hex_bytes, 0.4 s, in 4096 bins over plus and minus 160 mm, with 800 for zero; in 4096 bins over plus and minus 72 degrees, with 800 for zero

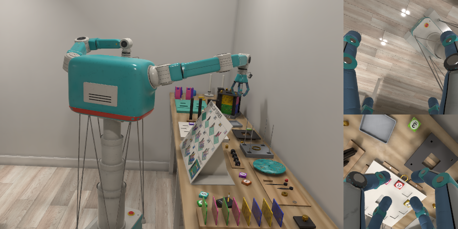R 444 424 1932, 0 100 1, -9 1 -100, 43, tips 0 -28 123, 28 0 123, 0 28 123, -28 0 123. L -278 387 2073, 0 100 0, 93 0 -37, 126, tips 0 73 123, 73 0 123, 0 -73 123, -73 0 123. Base. Camera 665, 2 29 96, 100 -6 0

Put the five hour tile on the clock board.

80381F7FE800800800A8E8008008008008008008008008008008008007FC80E7FD80080080000080080080080080080080080080080080080058D8A06E7
